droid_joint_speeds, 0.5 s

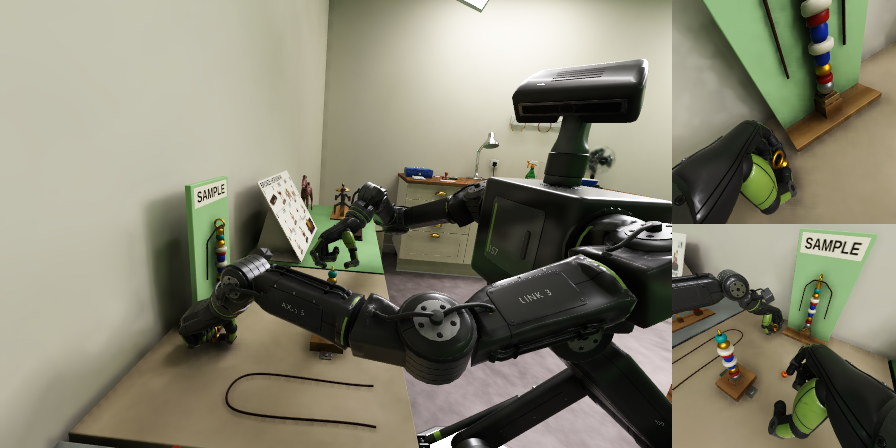R joints 53 48 -45 126 58 -73 68, 450 -91 110, -5 51 -86, 99 10 0, 25, tips 16 19 107, 16 75 108, 6 44 74, -10 40 66, -22 39 60. L joints 71 10 -61 46 61 -54 21, 692 36 -1, -6 -24 -97, -97 24 0, 4, tips 18 -32 106, 19 -58 108, 7 -44 67, -10 -41 60, -21 -40 54. Torso joints 296. Base. Camera 494 584 408, -5 -96 -26, -100 4 6

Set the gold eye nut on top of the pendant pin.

[0.00, 0.00, 0.00, 0.00, 0.00, 0.00, 0.00, 0.74, 0.000, 0.000, 0.000, 0.000, 0.000, 0.000, 0.000, 0.000, 0.000, 0.000, 0.000, 0.000, 0.000, 0.000, 0.000, 0.11, 0.30, -0.06, 0.81, -0.17, -0.42, 0.72, 0.98, 0.000, 0.000, 0.000, -0.001, 0.002, -0.001, 0.000, 0.000, 0.000, 0.000, 0.000, 0.000, -0.001, -0.002, -0.002, -0.001, 0.000, 0.000, 0.000]
